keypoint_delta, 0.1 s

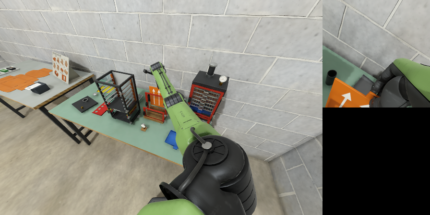R -18 484 739, -7 100 -1, 36 3 93, 0, tips 15 40 124, 23 54 125, 6 55 125, -10 38 59. Base. Head -48 44. Camera 1478, 0 70 72, 100 0 0

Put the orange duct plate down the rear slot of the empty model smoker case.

R500487499500501500501501500t502519492i499491496m499492496r500501500 B500500500
